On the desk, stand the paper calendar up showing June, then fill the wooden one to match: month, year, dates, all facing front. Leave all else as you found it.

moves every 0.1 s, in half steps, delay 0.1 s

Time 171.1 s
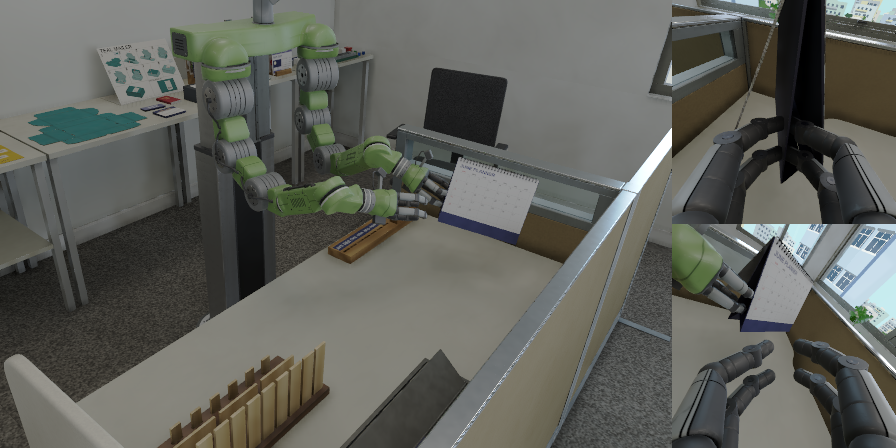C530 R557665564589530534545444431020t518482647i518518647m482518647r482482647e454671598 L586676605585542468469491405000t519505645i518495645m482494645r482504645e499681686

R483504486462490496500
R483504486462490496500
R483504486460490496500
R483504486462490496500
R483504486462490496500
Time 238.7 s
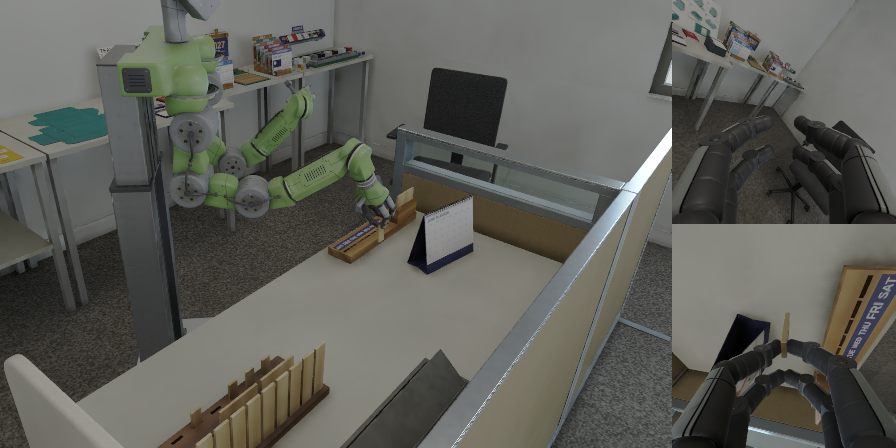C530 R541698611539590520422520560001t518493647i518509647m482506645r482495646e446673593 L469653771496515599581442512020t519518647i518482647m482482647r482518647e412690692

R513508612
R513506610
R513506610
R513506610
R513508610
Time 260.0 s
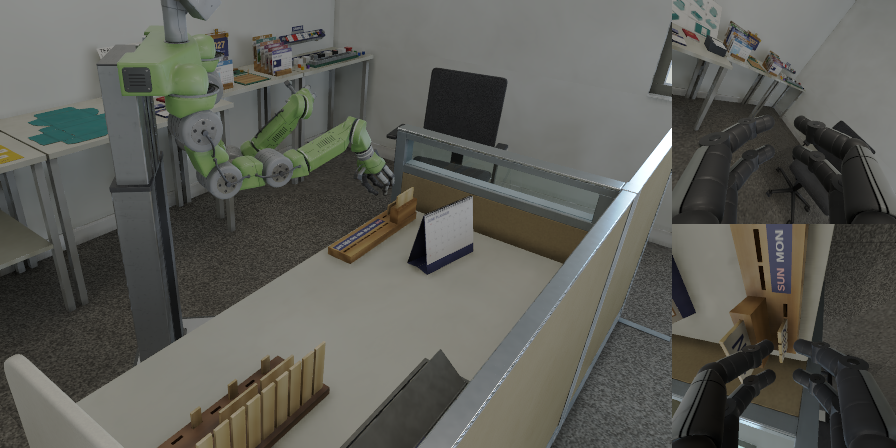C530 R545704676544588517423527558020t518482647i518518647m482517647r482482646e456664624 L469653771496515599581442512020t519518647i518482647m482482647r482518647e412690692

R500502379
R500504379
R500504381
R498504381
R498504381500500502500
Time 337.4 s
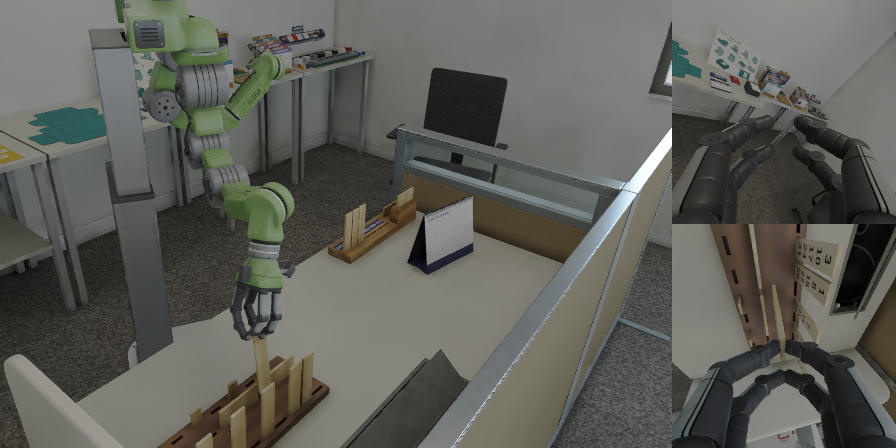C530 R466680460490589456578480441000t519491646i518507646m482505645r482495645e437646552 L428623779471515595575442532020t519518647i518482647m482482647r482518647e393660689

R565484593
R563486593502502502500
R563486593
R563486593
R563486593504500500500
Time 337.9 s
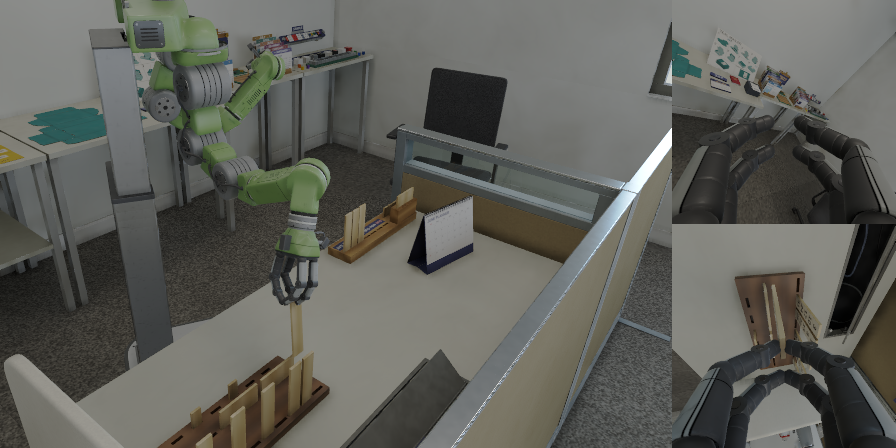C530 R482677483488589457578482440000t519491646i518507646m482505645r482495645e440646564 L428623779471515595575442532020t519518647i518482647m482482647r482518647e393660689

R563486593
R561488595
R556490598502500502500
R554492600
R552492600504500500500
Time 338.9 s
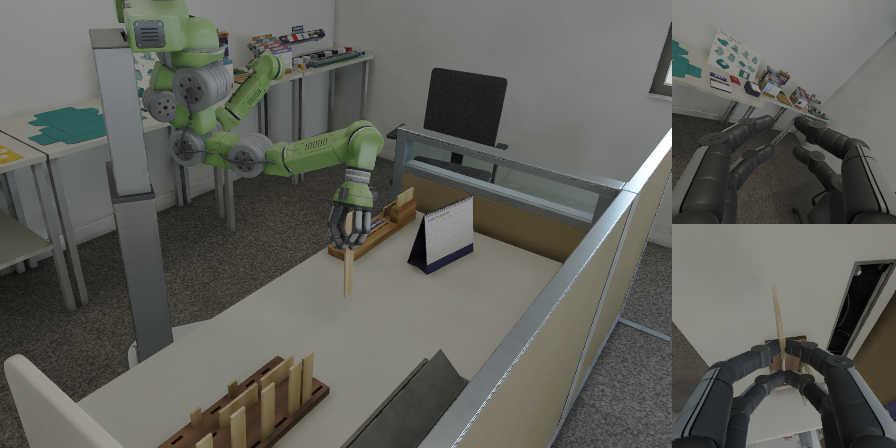C530 R511673534486590459578485440000t519491646i518507646m482505645r482495645e449636580 L428623779471515595575442532020t519518647i518482647m482482647r482518647e393660689

R536502604504500500500
R533502606
R531504606
R529506608502500500500
R525508607
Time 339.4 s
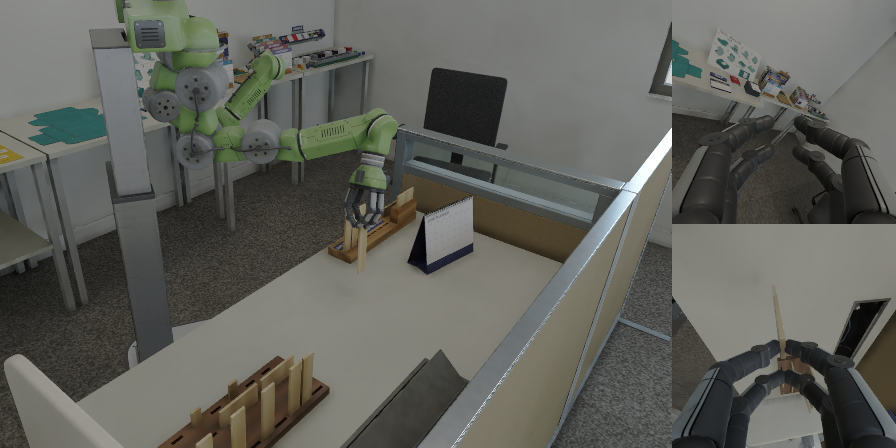C530 R521673562485590460579486440000t519491646i518507646m482505645r482495645e454630589 L428623779471515595575442532020t519518647i518482647m482482647r482518647e393660689

R523508609504500502500
R523510609
R523508607
R521510607
R521510609502500500500
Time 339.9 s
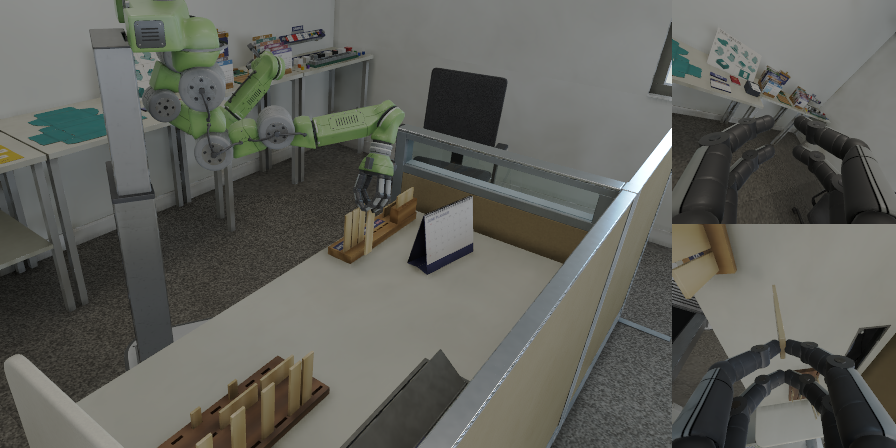C530 R527676590483590461579488439000t519491646i518507646m482505645r482495645e462623599 L428623780471515595575442532020t519518647i518482647m482482647r482518647e393660689

R521510609
R521510609504500500500
R521510607
R516514602
R504522595502498500500
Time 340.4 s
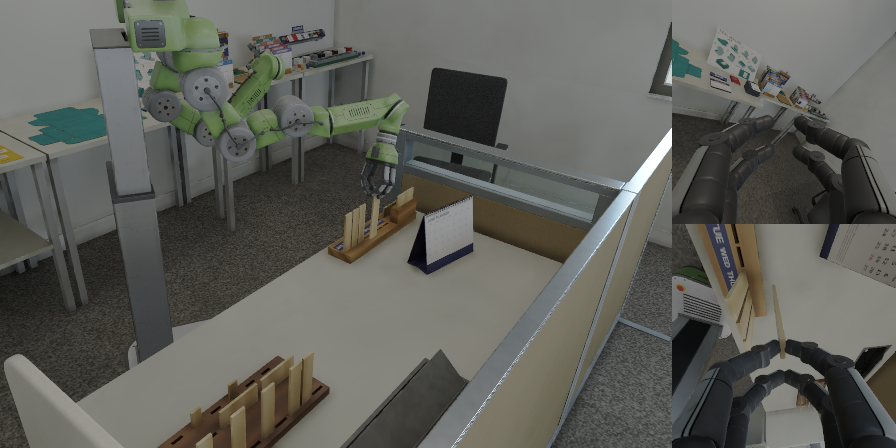C530 R533679618482591461579490439000t519491646i518507646m482505645r482495645e473620613 L428623780471515595575442532020t519518647i518482647m482482647r482518647e393660689

R485534571
R467540543
R468532519
R481516508
R494504501
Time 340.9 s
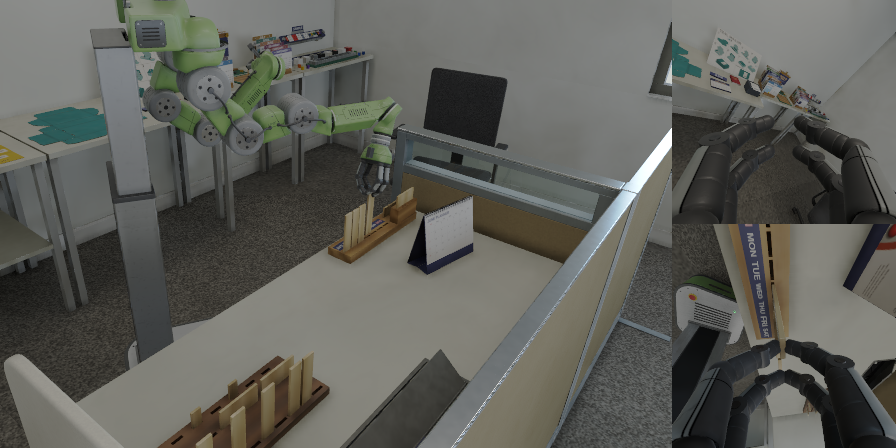C530 R530687635482591462579490440000t519491646i518507646m482505645r482495645e473622621 L428623780471515595575442532020t519518647i518482647m482482647r482518647e393660689

hold
hold
hold
hold
R496498498
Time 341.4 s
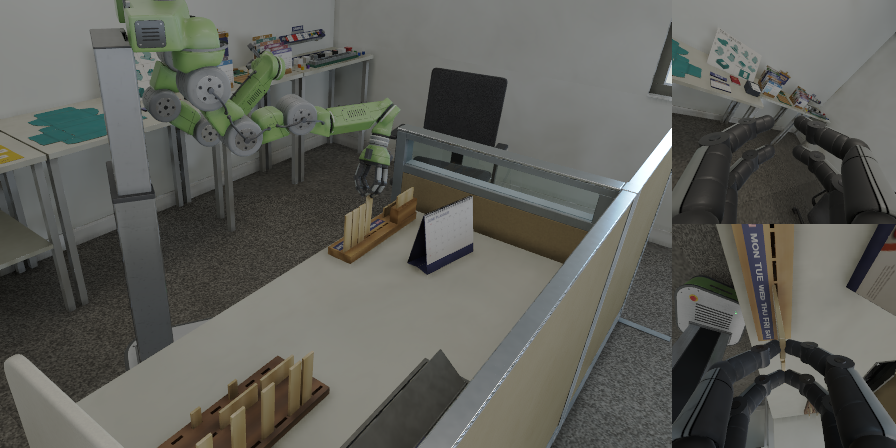C530 R529688635482591462579490440000t519491646i518507646m482505645r482495645e473622621 L428623780471515595575442532020t519518647i518482647m482482647r482518647e393660689

R498500496
R501504494e502514498 Le502498500
R503506492500498500500e502518498
R501506494e500518498 Le504500502
R498502498
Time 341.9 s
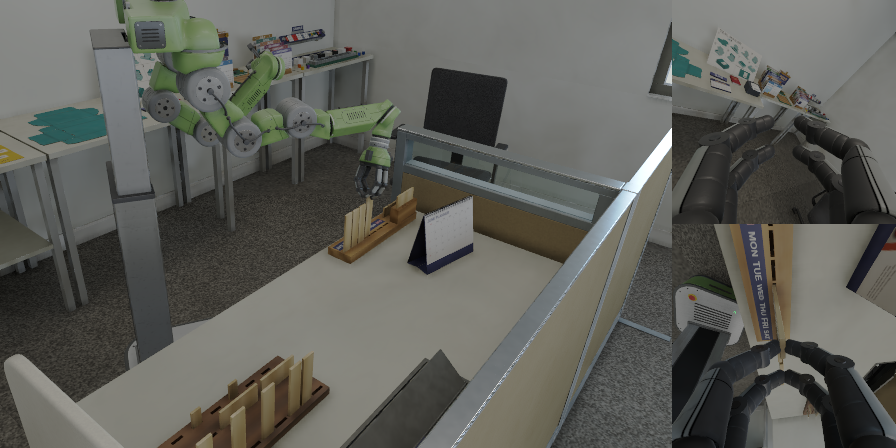C530 R530689634482591462580490440000t519491646i518507646m482505645r482495645e473624621 L428623780471515595575442532020t519518647i518482647m482482647r482518647e393660689

R498504500t500518491i500476487
R498506500
R498508498
R498508498
R498510498
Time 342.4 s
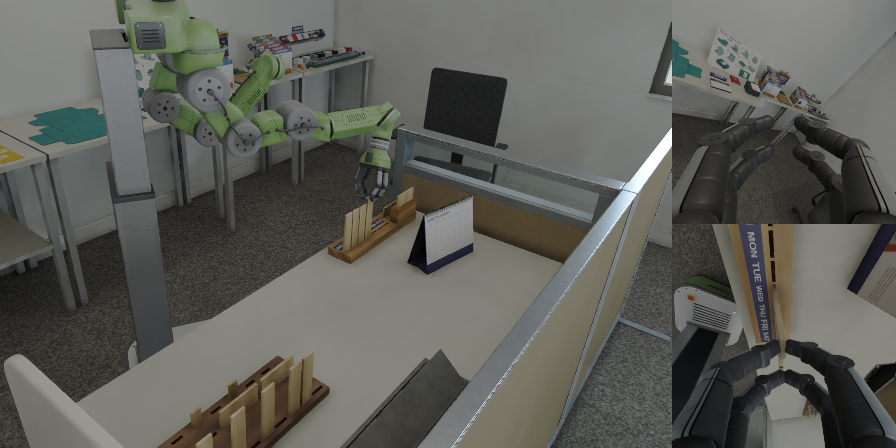C530 R530691635482591462580490440000t519491646i518507646m482505645r482495645e473626621 L428623780471515595575442532020t519518647i518482647m482482647r482518647e393660689

R498510498
R496508498
R496508498
R498508500
R498508500
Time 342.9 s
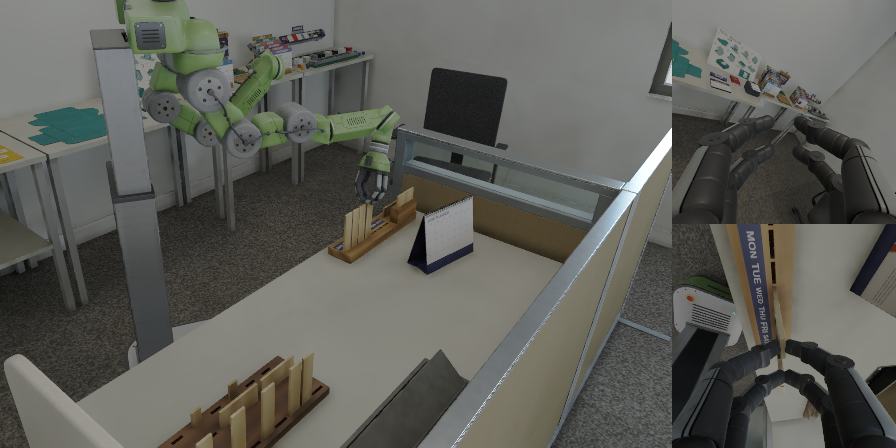C530 R529694634482591462580490440000t519491646i518507646m482505645r482495645e473628621 L428623780471515595575442532020t519518647i518482647m482482647r482518647e393660689

hold
hold
Rt500515492i500479489m500481489r500519489
Rt500506497i500491496m500492496r500508496
Rt500499500i500501500m500501500r500499500
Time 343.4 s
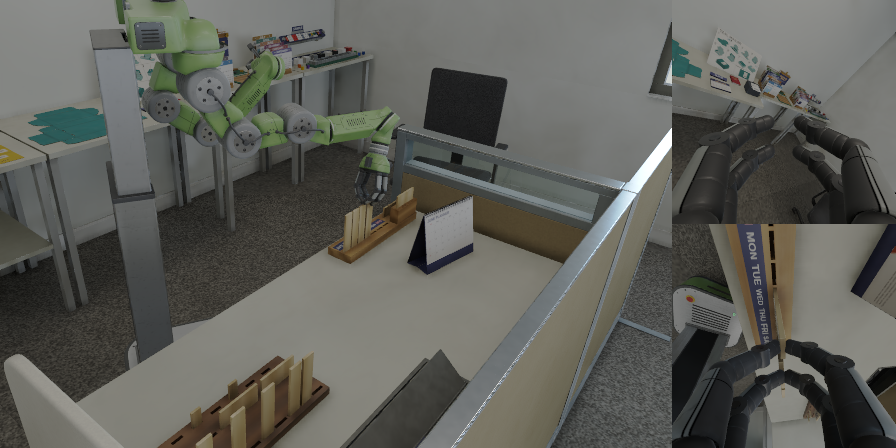C530 R529694635483591462580490440000t519491646i518507646m482505645r482495645e473628621 L428623780471515595575442532020t519518647i518482647m482482647r482518647e393660689

Rt500499500
Rt500499500i500502500m500501500r500499500
Rt500498500i500502500m500502500r500498500
Rt500496500i500504500m500505500r500495500
Rt500490500i500511499m500511500r500488500
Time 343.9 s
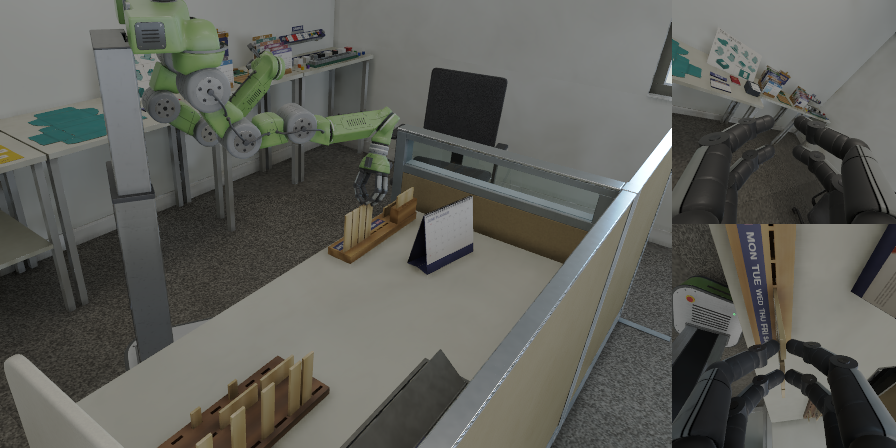C530 R529695635482591462580490440006t519488646i518510647m482508646r482492646e473628621 L428623780471515595575442532020t519518647i518482647m482482647r482518647e393660689

Ri500510500m500511501r500488501
Rt500495500
Rm500505501
Rr500498500
hold
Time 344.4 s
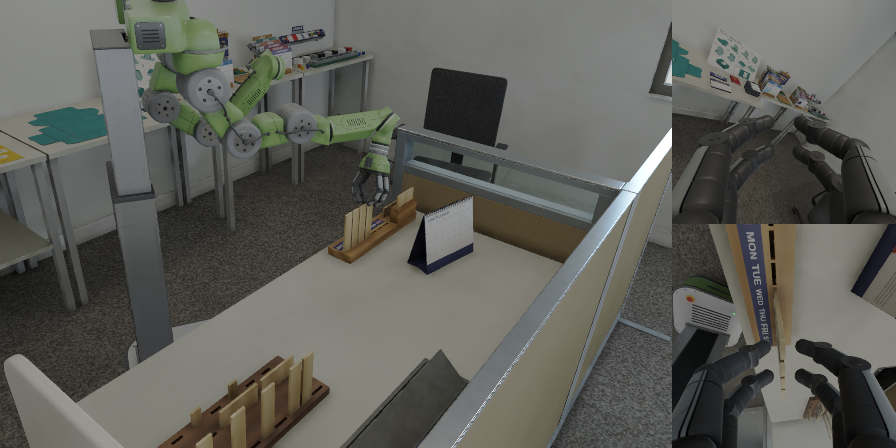C530 R529694635482591462580490440025t519479646i518520647m482520647r482480647e473628621 L428623780471515595575442532020t519518647i518482647m482482647r482518647e393660689

R498498498
R498494498
R498488498
R498480498
R498470498
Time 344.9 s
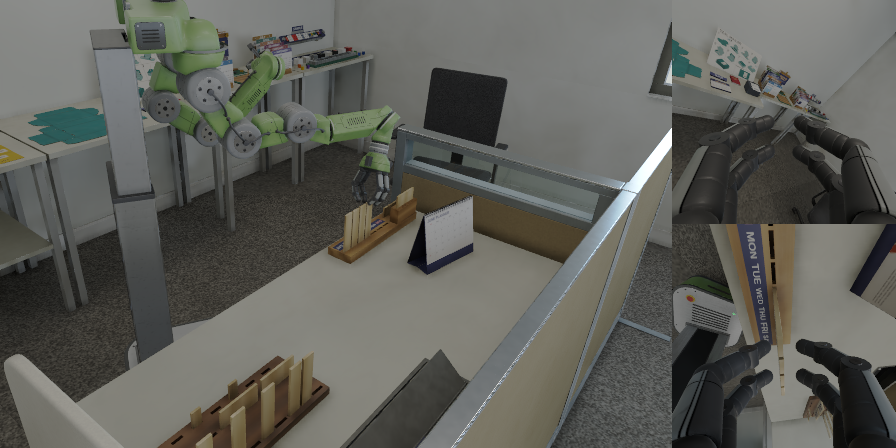C530 R530693634483591462580490440025t519479646i518520647m482521647r482479646e473628621 L428623780471515595575442532020t519518647i518482647m482482647r482518647e393660689

R496460496
R487460471
R476466435
R469478408
R466488398498502498500
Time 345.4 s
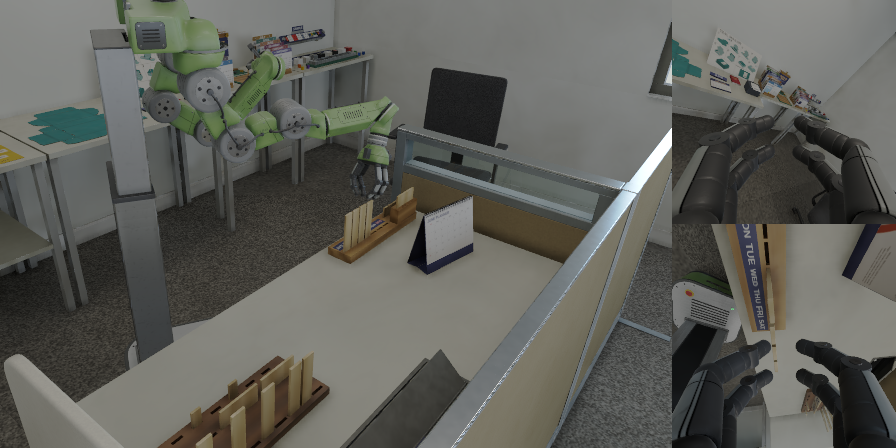C530 R527684626483591462580490440025t519479646i518520647m482521647r482479646e469624617 L428623780471515595575442532020t519518647i518482647m482482647r482518647e393660689

R464494396
R464496398
R466494400
R466494398498500500500
R466494398
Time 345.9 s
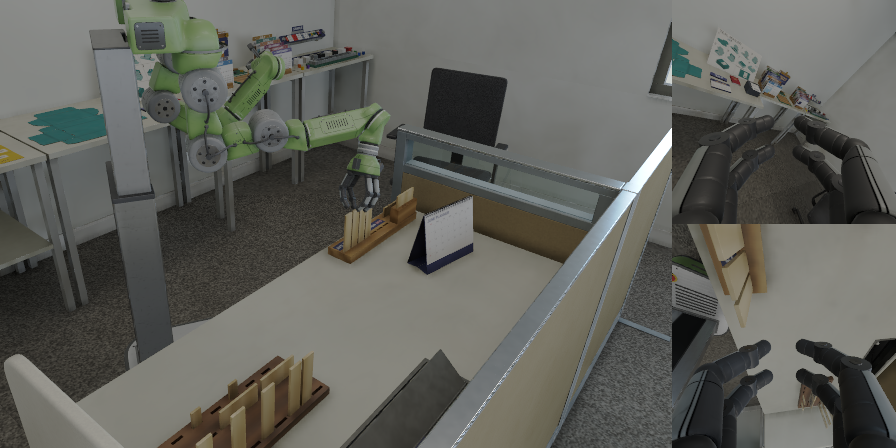C530 R519683600484591462579489440025t519479646i518520647m482521647r482479646e456628602 L428623780471515595575442532020t519518647i518482647m482482647r482518647e393660689

R466496400496500500500
R475498431
R487498471
hold
R500500502
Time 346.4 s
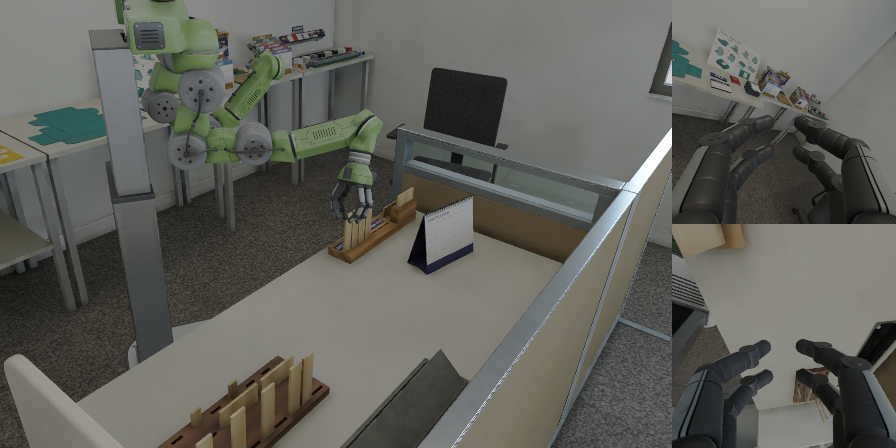C530 R513682583485591461579487440025t519479646i518520647m482521647r482479646e447635595 L428623779471515595575442532020t519518647i518482647m482482647r482518647e393660689

hold
hold
hold
R496500498
hold
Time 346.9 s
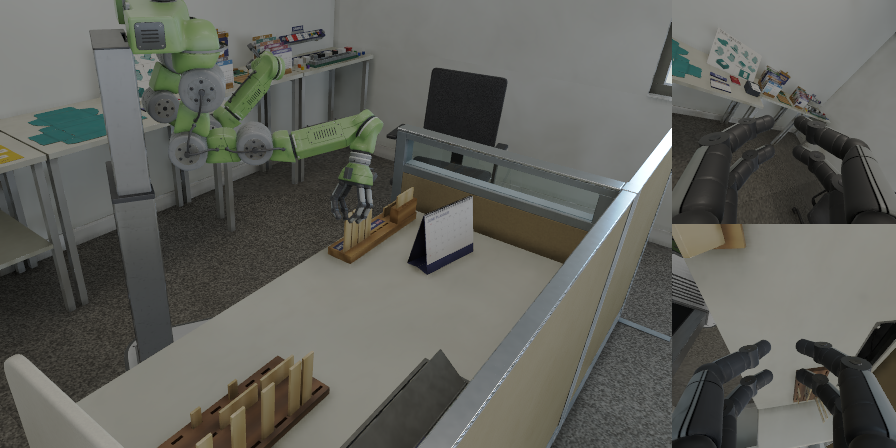C530 R513682583484590460579487440025t519479646i518520647m482521647r482479646e447635595 L428623780471515595575442532020t519518647i518482647m482482647r482518647e393660689

R498500498
hold
hold
B498499500
B489493500
B475485500
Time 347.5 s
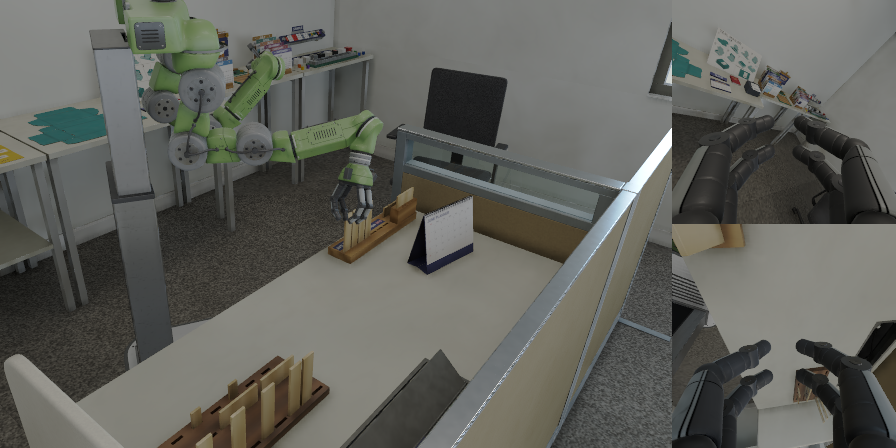C530 R513682583484590460579487440025t519479646i518520647m482521647r482479646e447635595 L428623779471515595575442532020t519518647i518482647m482482647r482518647e393660689

B462478501
B455474501
B453473501
B459475500
B471482500
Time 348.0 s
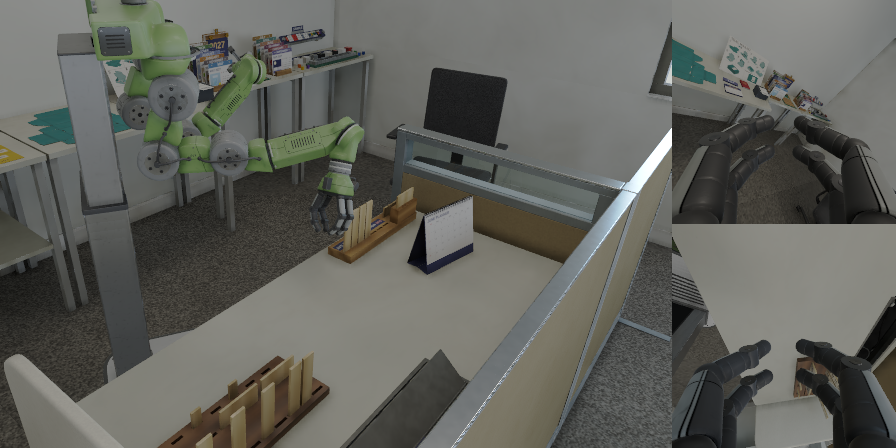C530 R498682563485591461579487440025t519479646i518520647m482521647r482479646e434635577 L412622759471515595575442532020t519518647i518482647m482482647r482518647e380660672

B486492500
hold
hold
hold
hold
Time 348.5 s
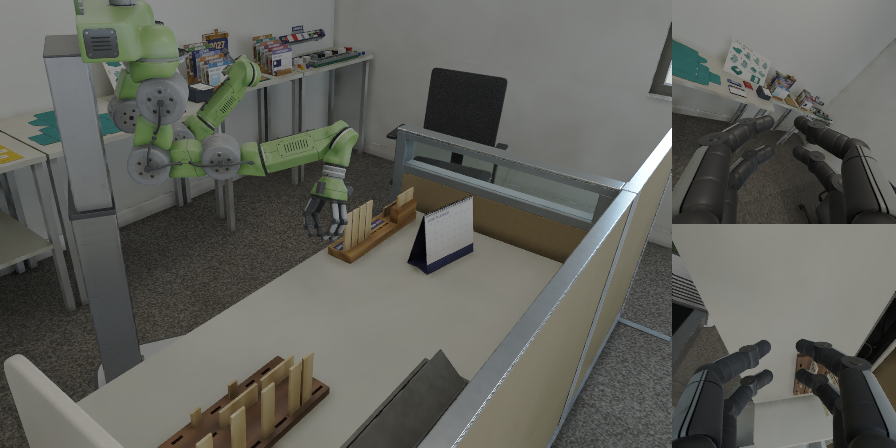C530 R496682560484590460579487441025t519479646i518520647m482521647r482479646e429635571 L410624756471515594575442532020t519518647i518482647m482482647r482518647e375660665

hold
hold
hold
hold
hold
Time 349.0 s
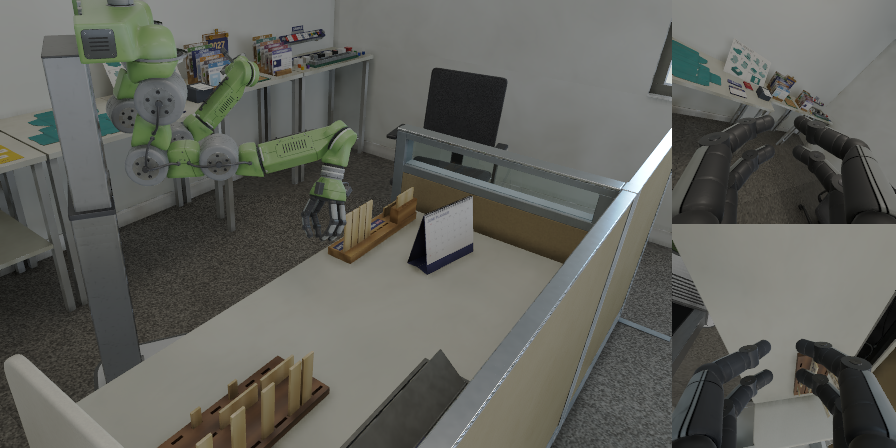C530 R495682558485591461579487440025t519479646i518520647m482521647r482479646e429635570 L409623754471515595575442532020t519518647i518482647m482482647r482518647e375660665

hold
R499492454e499518488 Le500498500
R499488407
R500492383500500498500
R502498382498500498500
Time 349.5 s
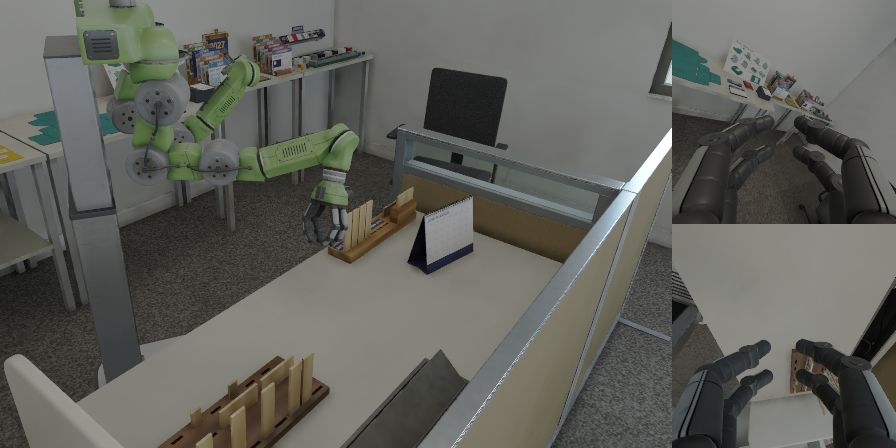C530 R495681547485591461579488440025t519479646i518520647m482521647r482479646e429638568 L410623755471515594575442532020t519518647i518482647m482482647r482518647e375660665

R504506382
R502506384
R496504385496500498500
R488502384
R480504383
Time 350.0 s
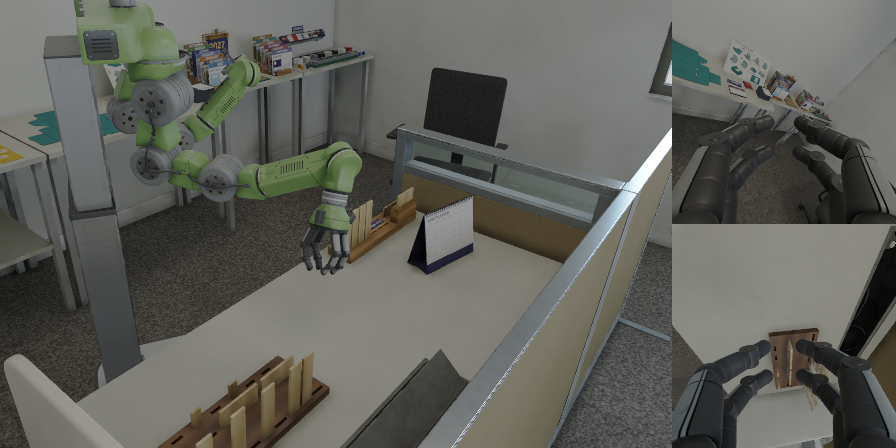C530 R496682517485590460579486440025t519479646i518521647m482521647r482479646e432644559 L410623755471515594575442532020t519518647i518482647m482482647r482518647e375660665

R474504385498500498500
R467504386
R463504390496500498500
R459504391
R455504393
